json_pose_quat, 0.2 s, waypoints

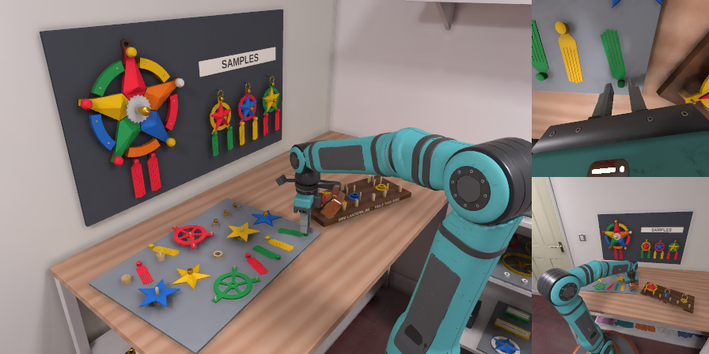R 386 -271 41, 0 0 -100, 8 -100 0, 26. Camera 85 719 708, 36 -82 -44, -92 -39 -1
{"arm": {"position": [0.386, -0.271, 0.041], "rotation": [0.001, 0.999, 0.040, 0.000], "gripper": 0.026}}

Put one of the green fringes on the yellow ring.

{"arm": {"position": [0.387, -0.271, 0.027]}}
